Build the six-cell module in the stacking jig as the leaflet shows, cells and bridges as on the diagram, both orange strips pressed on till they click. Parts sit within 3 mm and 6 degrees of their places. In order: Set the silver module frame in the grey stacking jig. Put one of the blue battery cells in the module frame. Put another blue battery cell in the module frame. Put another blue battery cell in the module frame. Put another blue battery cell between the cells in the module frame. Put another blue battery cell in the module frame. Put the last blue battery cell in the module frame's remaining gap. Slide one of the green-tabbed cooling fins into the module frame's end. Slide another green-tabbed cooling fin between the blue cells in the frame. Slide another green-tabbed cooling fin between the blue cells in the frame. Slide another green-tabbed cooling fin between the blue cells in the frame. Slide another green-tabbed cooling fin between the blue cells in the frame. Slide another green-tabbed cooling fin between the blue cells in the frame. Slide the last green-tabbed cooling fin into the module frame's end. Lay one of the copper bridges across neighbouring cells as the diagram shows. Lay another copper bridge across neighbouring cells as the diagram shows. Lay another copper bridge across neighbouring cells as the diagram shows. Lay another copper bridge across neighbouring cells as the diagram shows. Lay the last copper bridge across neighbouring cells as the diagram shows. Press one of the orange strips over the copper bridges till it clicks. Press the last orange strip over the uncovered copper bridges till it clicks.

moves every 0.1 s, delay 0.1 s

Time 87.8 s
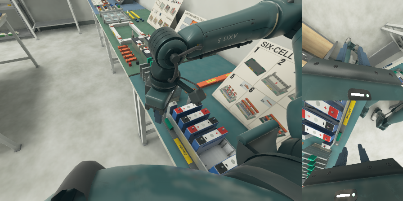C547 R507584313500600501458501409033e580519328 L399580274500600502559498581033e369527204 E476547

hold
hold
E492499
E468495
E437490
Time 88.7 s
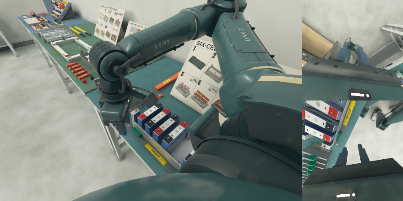C543 R471586308499600501500501400033e531520352 L390581226500600502519498598033e393529150 E451543

hold
hold
hold
hold
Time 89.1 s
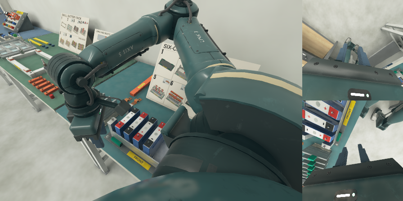C542 R463586304499600501511501401033e517521355 L391582215499600502509498600033e402529139 E445542

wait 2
R502494502500500500512
R504486505500501501500
R507475509500502502500
R510464513500503502500
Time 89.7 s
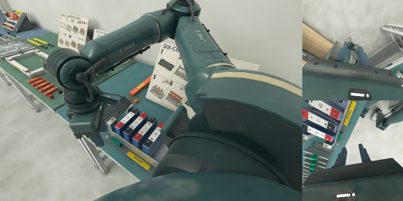C542 R464583305498600501510501401041e520520355 L391582215499600502509498600033e402529139 E445542

R512457516500503502500
R513455518500503502500
R516458520500503503500
R519465522501504503500
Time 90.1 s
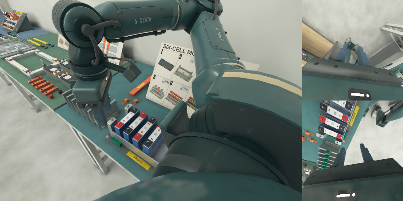C542 R470562313494600501505501400045e537517354 L391582215499600502509498600033e402529139 E445542

R525478526502505503500e539508495
R531491531503506504500
R536500534503507504500
R537504537504507504500
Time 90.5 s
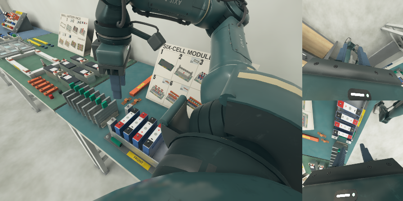C542 R483555326488599505497504400045e557526351 L391582215500600502509498600033e402529139 E445542

R537506537504507503500
R538506537505507503500
R538506537505507504500
R539506537505507504500
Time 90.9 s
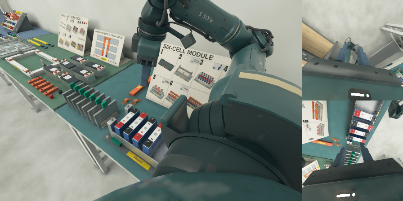C542 R497557340483598511487509401045e571539345 L391582215500600502509498600033e402529139 E445542

R539506538505507503500
R538506538505507503500e526520471
R539505536504507502500e527509469
R541503533504508501500e525499469
